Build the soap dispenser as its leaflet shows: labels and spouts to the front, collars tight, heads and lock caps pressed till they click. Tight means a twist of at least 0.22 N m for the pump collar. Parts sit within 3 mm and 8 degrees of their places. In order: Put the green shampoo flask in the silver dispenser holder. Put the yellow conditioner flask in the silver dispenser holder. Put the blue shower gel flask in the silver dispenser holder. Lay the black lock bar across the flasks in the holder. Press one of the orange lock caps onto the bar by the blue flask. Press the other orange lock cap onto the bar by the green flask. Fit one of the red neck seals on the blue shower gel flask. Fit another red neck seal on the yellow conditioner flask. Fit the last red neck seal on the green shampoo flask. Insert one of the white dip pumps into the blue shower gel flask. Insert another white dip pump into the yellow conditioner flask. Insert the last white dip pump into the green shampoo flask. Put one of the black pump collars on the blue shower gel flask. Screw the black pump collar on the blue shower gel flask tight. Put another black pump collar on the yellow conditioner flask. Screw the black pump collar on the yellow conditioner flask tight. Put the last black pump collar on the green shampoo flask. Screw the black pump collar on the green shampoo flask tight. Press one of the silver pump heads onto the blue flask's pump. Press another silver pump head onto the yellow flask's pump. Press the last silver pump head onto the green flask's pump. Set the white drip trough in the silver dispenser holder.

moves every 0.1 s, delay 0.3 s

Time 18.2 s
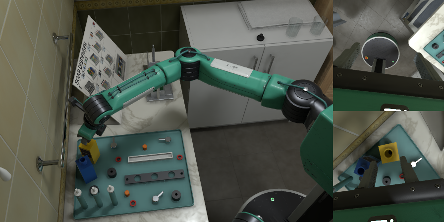C552 R430754415468594514540500592047e523709463 L537709295500600500443500582110e611677242

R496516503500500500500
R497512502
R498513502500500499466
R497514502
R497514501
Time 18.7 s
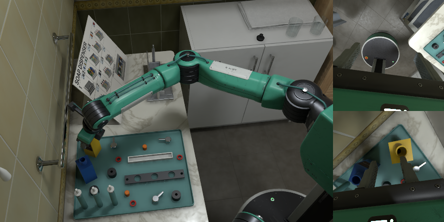C552 R428761416468594514540500591046e522711461 L538708295500600500443500582110e611677242

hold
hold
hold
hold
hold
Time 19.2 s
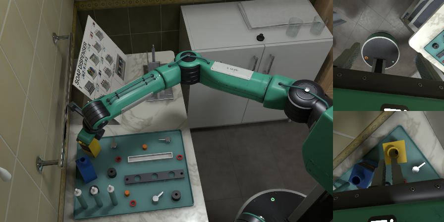C552 R428761416468594515541500591013e522712460 L538708295500600500443500583110e610677242

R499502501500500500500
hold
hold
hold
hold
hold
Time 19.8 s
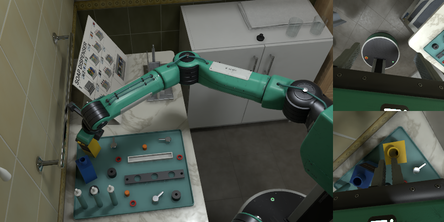C552 R427761416468593515541499591013e522711461 L537709295500600500444500583110e610677242

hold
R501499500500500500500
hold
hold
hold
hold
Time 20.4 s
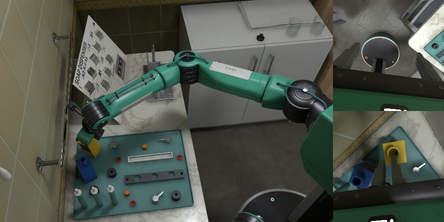C552 R427761416468593515541499591012e522711461 L537709295500600500443500583110e611677242

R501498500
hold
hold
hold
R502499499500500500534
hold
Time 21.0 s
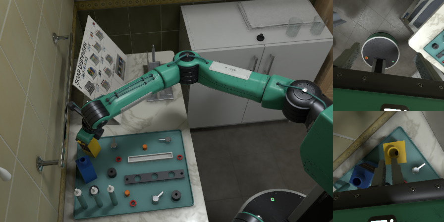C552 R427761416468593515541499591012e522711461 L537708295500600500444500583110e611677242

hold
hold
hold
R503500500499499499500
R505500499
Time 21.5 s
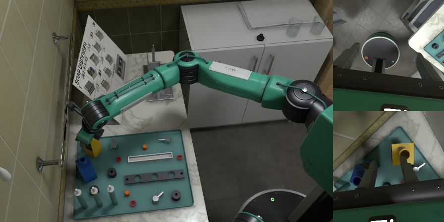C552 R428760416468594515541499591046e522711461 L538708295500600500443500582110e611677242

R507493498
R509484497
R509478497
R508480497
R505487498
